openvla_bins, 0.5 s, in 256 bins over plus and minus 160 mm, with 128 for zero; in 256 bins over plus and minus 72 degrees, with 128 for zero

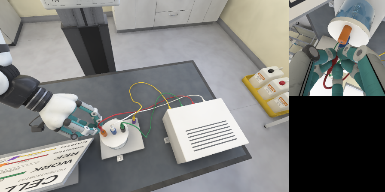R -158 97 419, 62 54 57, 48 -84 26, 14, tips 0 -15 147, 14 -5 147, 9 12 147, -8 13 147, -15 -5 147. Base. Camera 1444, 6 -51 -86

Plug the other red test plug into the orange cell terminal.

128 133 135 129 129 127 23 128 128 128 128 128 128 128 128 128 128 128 128 128 128 128 128 128 128
